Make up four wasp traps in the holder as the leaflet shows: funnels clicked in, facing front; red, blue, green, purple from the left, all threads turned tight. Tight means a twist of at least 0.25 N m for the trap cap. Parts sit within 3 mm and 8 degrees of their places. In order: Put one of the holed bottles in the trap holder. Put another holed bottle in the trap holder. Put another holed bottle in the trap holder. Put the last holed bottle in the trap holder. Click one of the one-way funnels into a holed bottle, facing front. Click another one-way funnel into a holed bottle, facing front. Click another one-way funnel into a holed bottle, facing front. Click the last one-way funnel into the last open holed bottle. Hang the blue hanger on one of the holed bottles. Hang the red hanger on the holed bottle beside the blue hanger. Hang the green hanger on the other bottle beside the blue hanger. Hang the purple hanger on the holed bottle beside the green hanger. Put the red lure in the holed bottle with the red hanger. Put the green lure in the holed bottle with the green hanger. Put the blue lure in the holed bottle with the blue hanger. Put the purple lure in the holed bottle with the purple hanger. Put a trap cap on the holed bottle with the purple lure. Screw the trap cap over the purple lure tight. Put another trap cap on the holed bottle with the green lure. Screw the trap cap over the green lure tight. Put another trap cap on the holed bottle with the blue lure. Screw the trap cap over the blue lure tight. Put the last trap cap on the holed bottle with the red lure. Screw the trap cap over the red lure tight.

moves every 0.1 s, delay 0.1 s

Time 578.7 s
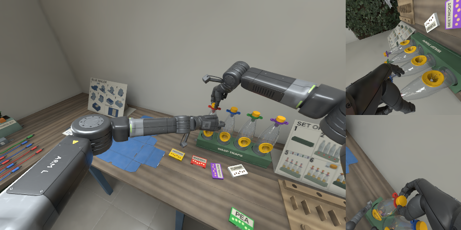C537 R557584387500600500507500600023t515529624i524567625m506568625r490540562l479540556e601540298 L551603373536537586408500539086t515504624i523403626m506403625r490460566l479461559e442564312 E500536

Ri498491498m499492498r500500497l500500498
R499500499
R498500500499500500500t502516495r500501498l500501498
R498500503498500499500
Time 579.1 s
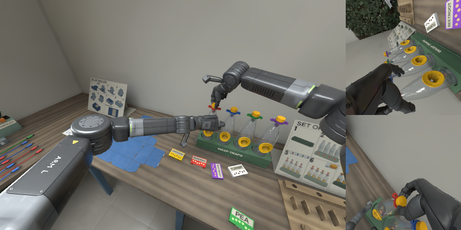C537 R557584387500600500507500600023t515529624i524566625m506567625r490540559l479540554e601540298 L551603373536537586408500539086t515504624i523403626m506403625r490460566l479461559e442564312 E500536

R497499504498501499500e490495505
R497499502499504499500m500493497r500501498l500501499e491496505
R498499500500505500500
R498499498500504500500
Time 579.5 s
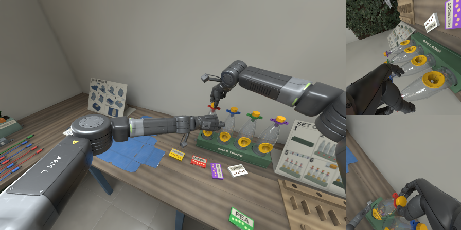C537 R556585389501600498509502600023t515529624i524566625m506567625r490541557l478541552e598539299 L551603373536537586408500539086t515504624i523403626m506403625r490460566l479461559e442564312 E500536

R499499495501502500500r499502499l500500499
R501499490503500501500
R502499488504500501500
hold
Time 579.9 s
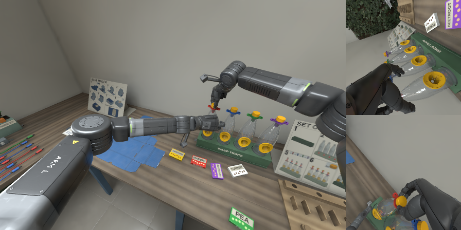C537 R557585387501600500512500599023t515529624i524566625m506567625r490543556l478542551e600539298 L551603373536537586408500539086t515504624i523403626m506403625r490460566l479461559e442564312 E500536

R499499496501499500500
R498499499500497500500
R498499499500497500500
L499499499
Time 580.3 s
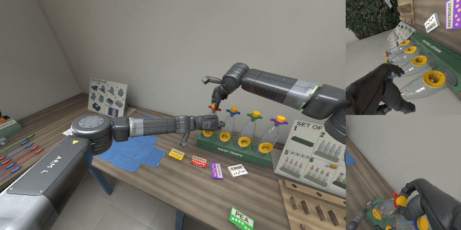C537 R557585386500600502511498599023t515529624i524567625m506567625r490543556l478542551e602539297 L551603373536537586408500539086t515504624i523403626m506403625r490460566l479461559e442564312 E500536

R498499500499499500500
R497499503498500499500
R497499504498500499500
hold
